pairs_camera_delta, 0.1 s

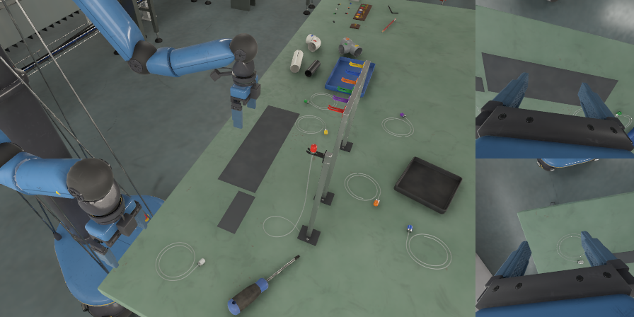R -251 188 734, 3 68 73, 42 -67 61, 94. L 23 -140 1027, 3 68 73, 42 -67 61, 94. Camera 766, -3 -68 -73

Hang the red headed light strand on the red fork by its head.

R: position x=+1 y=+12 z=+13 | L: position x=+1 y=+11 z=+12
